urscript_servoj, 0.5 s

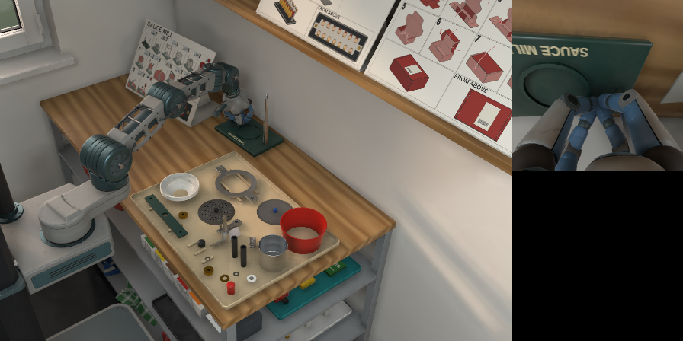R joints -10 -5 67 38 -3 54 -35, 836 212 39, 35 13 -93, 54 78 32, 0, tips 0 -7 157, 14 0 158, 0 9 157, -14 0 158. Torso joints 594. Base. Camera -220 -1282 1263, 47 62 -63, 80 -60 1
servoj([-0.1810, -0.0932, 1.1622, 0.6561, -0.0455, 0.9372, -0.6110])
rq_move(255)
set_thumb([0.000, -0.007, 0.157])
set_index([0.014, 0.000, 0.158])
set_middle([0.000, 0.009, 0.157])
set_ring([-0.014, 0.000, 0.158])
set_torso([0.594])
set_base([0.000, 0.000, 0.0000])

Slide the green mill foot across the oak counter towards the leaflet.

servoj([-0.2079, -0.1051, 1.1493, 0.6664, 0.0662, 0.9476, -0.6864])
set_thumb([0.000, -0.005, 0.156])
set_index([0.009, 0.000, 0.155])
set_middle([0.000, 0.004, 0.155])
set_ring([-0.009, 0.000, 0.156])
set_base([0.000, 0.000, 0.0003])
